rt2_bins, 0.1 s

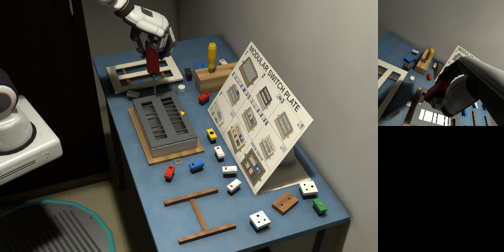R 564 -78 249, 0 2 -100, 88 -47 -1, 35, tips 27 36 176, 34 93 178, 9 92 177, -15 61 79, -31 59 72. Base. Camera -160 -1231 1155, 45 59 -67, 79 -61 -1

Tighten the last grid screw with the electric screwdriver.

0 128 128 130 128 128 128 217 128 128 128 128 128 128 128 128 128 128 128 128 128 128 128 128 128 128
